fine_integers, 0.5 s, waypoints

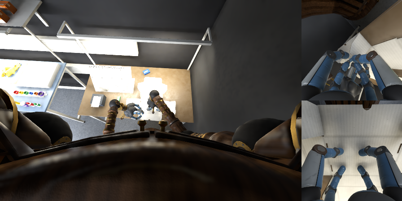R 449 -21 18, -1 -2 -100, 75 66 -2, 69, tips 0 -48 177, 43 0 176, 0 41 176, -44 0 176. L 350 109 88, -4 -65 -76, 4 76 -65, 18, tips 0 14 173, 24 0 179, 0 -24 179, -24 0 179. Base. Head 2 69. Camera 85 3 1111, 36 1 -93, 3 -100 0
44863,-2099,1847,-12862,-28630,287,6935,0,-4761,17739,4253,20,17611,3,4134,17573,-4352,-1,17647,34989,10873,8822,-864,-29276,10799,1831,0,1369,17340,2441,-34,17880,-19,-2422,17862,-2442,1,17863,0,0,0,282,11985

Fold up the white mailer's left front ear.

44788,-2123,739,-12792,-28714,11,7755,0,-4786,17879,4644,-41,17807,9,4807,17815,-4810,-39,17801,34735,6174,3534,-930,-30527,6801,3657,0,3225,18240,2427,-34,17891,-18,-2449,17875,-2468,1,17875,-21,69,4,256,11979
